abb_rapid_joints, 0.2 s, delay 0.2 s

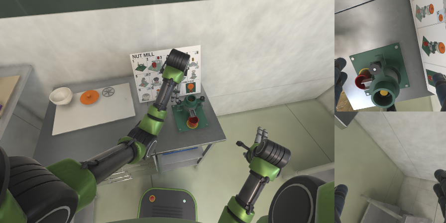R joints 29 -21 141 0 -109 -1, 388 -392 107, 69 -38 -62, 55 -30 78, 126, tips 0 -75 146, 12 74 147, -12 74 147. L joints -25 34 93 -12 -91 -165, 631 -11 189, -4 1 -100, 99 -10 -4, 126, tips 0 74 146, 12 -74 147, -12 -74 147. Torso joints 685. Base. Camera 103 4 778, 54 4 -84, 7 -100 0
T_ROB_R: MoveAbsJ [29.3,-20.5,140.7,0.1,-108.6,-0.5], vmax, fine, tool0;
T_ROB_R: g_MoveTo 126.1;
T_ROB_R: Set_thumb [0.0,-74.9,145.6];
T_ROB_R: Set_index [11.5,73.7,146.7];
T_ROB_R: Set_middle [-11.5,73.7,146.7];
T_ROB_L: MoveAbsJ [-24.9,34.3,93.0,-12.0,-91.3,-165.2], vmax, fine, tool0;
T_ROB_L: g_MoveTo 126.1;
T_ROB_L: Set_thumb [0.0,74.3,145.5];
T_ROB_L: Set_index [11.5,-73.6,146.8];
T_ROB_L: Set_middle [-11.5,-73.5,146.8];
Set_torso [685.1];
Set_base [0.0,0.0,0.0];

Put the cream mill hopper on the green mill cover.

T_ROB_R: Set_thumb [0.0,-74.8,145.6];
T_ROB_R: Set_index [11.5,73.6,146.8];
T_ROB_R: Set_middle [-11.5,73.6,146.8];
T_ROB_L: MoveAbsJ [-14.3,29.0,100.8,-12.6,-93.5,-165.5], vmax, fine, tool0;
T_ROB_L: g_MoveTo 125.8;
T_ROB_L: Set_thumb [0.0,75.5,145.1];
T_ROB_L: Set_index [11.5,-73.7,146.9];
T_ROB_L: Set_middle [-11.5,-73.7,146.9];
